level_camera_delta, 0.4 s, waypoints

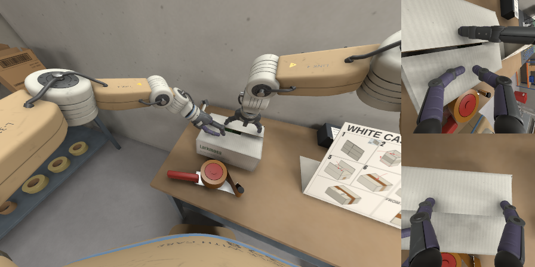R 187 425 420, 13 91 39, 94 1 -34, 126, tips 0 -74 146, 0 73 146. L 82 432 384, 71 71 0, 63 -63 -45, 13, tips 0 16 146, 0 -13 146. Base. Head 4 48. Camera 563, 0 75 67, 100 0 0

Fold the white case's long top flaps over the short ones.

R499516497499499500500t500501500 L499508500499500500531t500500500i500469505 B500500500
